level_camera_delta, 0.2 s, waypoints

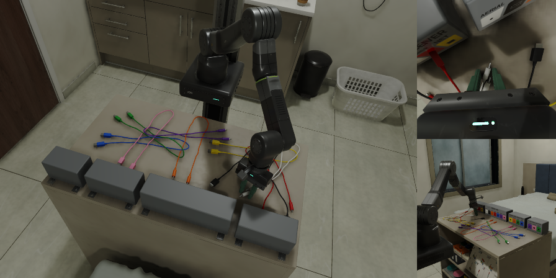R 197 871 557, -11 99 -13, -79 0 62, 26. Base. Camera 1739, 5 74 67, 100 -7 0

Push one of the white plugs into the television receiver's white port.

R500503499500501500474 B500500500
